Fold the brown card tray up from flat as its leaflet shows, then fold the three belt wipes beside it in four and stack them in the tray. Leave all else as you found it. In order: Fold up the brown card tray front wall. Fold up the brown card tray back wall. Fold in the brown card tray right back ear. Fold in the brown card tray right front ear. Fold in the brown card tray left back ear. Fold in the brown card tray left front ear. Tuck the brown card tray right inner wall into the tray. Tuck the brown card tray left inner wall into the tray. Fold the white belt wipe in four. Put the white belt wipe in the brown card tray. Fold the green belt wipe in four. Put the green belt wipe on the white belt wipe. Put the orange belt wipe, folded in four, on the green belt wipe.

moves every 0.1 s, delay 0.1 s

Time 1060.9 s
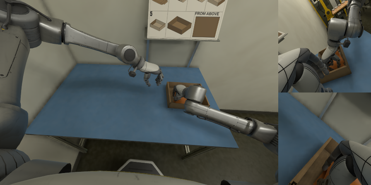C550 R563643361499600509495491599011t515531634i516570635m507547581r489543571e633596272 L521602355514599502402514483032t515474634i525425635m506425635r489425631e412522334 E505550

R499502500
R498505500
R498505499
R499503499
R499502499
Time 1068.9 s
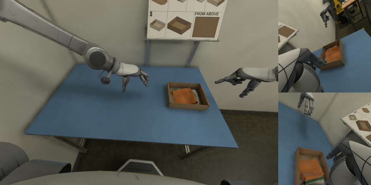C550 R611592335486598511425483564073t509490633i516612634m507547581r489543571e651521233 L495593340513599505407514466104t509510633i525392636m507388636r489387632e399493316 E505550

hold
hold
hold
hold
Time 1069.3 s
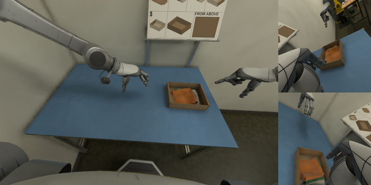C550 R611592334486598511425483564073t509490633i516612634m507547581r489543571e651521233 L495592340513599505407514466104t509510633i525392636m507388636r489387632e399493316 E505550

hold
hold
hold
hold
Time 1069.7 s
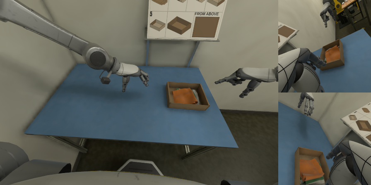C550 R611592334486598511425483564073t509490633i516612634m507547581r489543571e651521233 L495592340513599505407514466104t509510633i525392636m507388636r489387632e399493316 E505550

R499499498
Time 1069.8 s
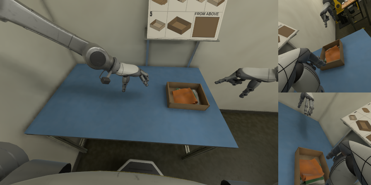C550 R611592334486598511425483564073t509490633i516612634m507547581r489543571e651521233 L495592340513599505407514466104t509510633i525392636m507388636r489387632e399493316 E505550

hold
hold
hold
hold
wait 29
done
